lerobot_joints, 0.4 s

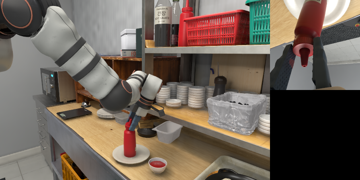R joints 11 38 82 61 -92 -119, 375 -346 148, 10 41 -90, -89 -38 -27, 38. Torso joints 927. Camera -379 -445 464, 97 11 -20, 11 -99 0
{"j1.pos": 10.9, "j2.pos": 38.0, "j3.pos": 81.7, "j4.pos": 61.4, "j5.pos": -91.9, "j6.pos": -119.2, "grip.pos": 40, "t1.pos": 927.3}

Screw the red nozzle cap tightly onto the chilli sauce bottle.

{"j1.pos": 17.1, "j2.pos": 30.9, "j3.pos": 79.1, "j4.pos": 46.3, "j5.pos": -101.8, "j6.pos": -117.1, "grip.pos": 31, "t1.pos": 927.2}
